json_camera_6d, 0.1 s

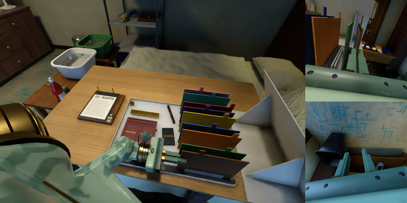R 314 915 375, 38 76 52, 4 -58 81, 30. L 105 200 484, 98 13 -13, -19 71 -68, 3. Base. Head 39 46. Camera 1361, 0 -70 -72
{"right": {"position": [0.314, 0.915, 0.375], "rotation": [-0.923, 0.294, 0.250, 0.036, -0.580, 0.814], "gripper": 0.030}, "left": {"position": [0.105, 0.200, 0.484], "rotation": [-0.002, -0.688, -0.726, -0.185, 0.713, -0.676], "gripper": 0.003}, "base": [0.000, 0.000, 0.000], "head": [0.681, 0.802]}

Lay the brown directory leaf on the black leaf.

{"right": {"position": [0.314, 0.915, 0.375], "rotation": [-0.923, 0.294, 0.250, 0.036, -0.580, 0.814], "gripper": 0.030}, "left": {"position": [0.107, 0.200, 0.485], "rotation": [-0.001, -0.687, -0.726, -0.184, 0.714, -0.676], "gripper": 0.000}, "base": [0.000, 0.000, 0.000], "head": [0.679, 0.803]}
